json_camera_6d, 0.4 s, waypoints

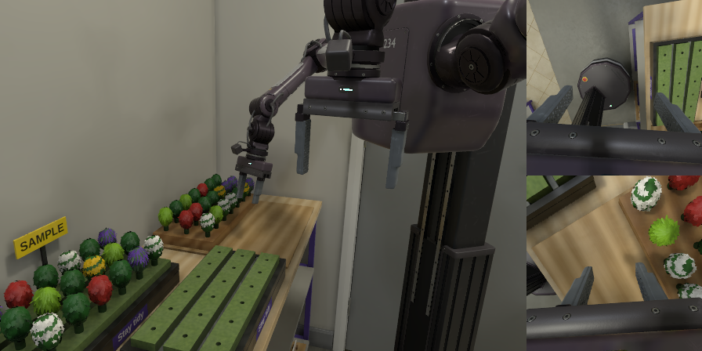R -49 68 1169, -21 97 10, -76 -23 61, 56. L 109 -6 496, -2 96 28, -88 -15 46, 110. Base. Camera 546, 2 -96 -28
{"right": {"position": [-0.049, 0.068, 1.169], "rotation": [-0.617, -0.046, -0.786, -0.760, -0.226, 0.610], "gripper": 0.056}, "left": {"position": [0.109, -0.006, 0.496], "rotation": [-0.480, 0.231, -0.846, -0.877, -0.151, 0.456], "gripper": 0.110}, "base": [0.000, 0.000, 0.000]}

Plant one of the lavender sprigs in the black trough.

{"right": {"position": [-0.055, 0.024, 1.312], "rotation": [-0.733, -0.176, -0.657, -0.611, -0.254, 0.750], "gripper": 0.056}, "left": {"position": [0.109, -0.006, 0.496], "rotation": [-0.480, 0.231, -0.846, -0.877, -0.151, 0.456], "gripper": 0.110}, "base": [0.000, 0.000, 0.000]}
